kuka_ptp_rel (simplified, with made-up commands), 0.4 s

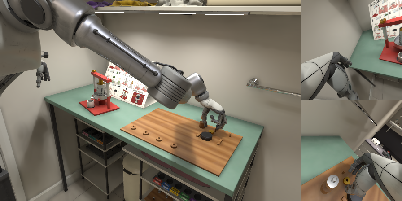R joints 19 55 -34 78 23 -79 104, 571 -641 904, 0 1 -100, 15 -99 -1, 39, tips 14 23 134, 26 78 135, 7 79 136, -11 43 71. L joints -7 14 -36 144 -30 -114 55, 370 236 1032, 0 0 -100, -82 -57 0, 104, tips 9 10 133, 25 -112 135, 6 -113 135, -11 -113 131. Torso joints 905. Base. Camera -316 -718 1370, 84 38 -38, 43 -90 3

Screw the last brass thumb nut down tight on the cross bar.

R: PTP_REL {A1 0.50, A2 -1.13, A3 -2.23, A4 -3.58, A5 -0.41, A6 3.17, A7 0.92}
R: GRIP(38.9)
L: PTP_REL {A1 0.04, A2 -0.01, A3 0.00, A4 0.05, A5 -0.01, A6 -0.08, A7 -0.04}
